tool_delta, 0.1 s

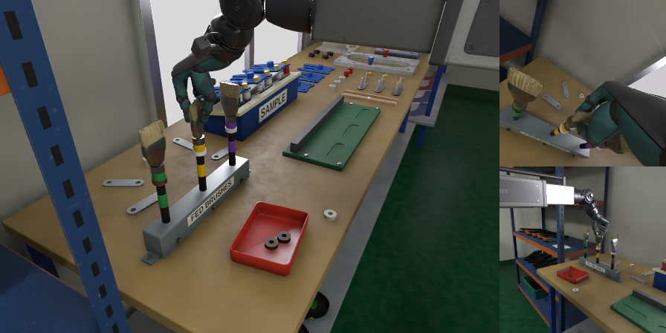R -99 264 595, -1 100 -1, -79 0 61, 10, tips 8 35 120, 23 56 121, 6 64 123, -8 29 65, -17 31 57. Camera 480, 0 53 85, 100 0 0

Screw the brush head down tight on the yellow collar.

R497499500500499506490t516531484i497488496m499479490r500500499l500500501
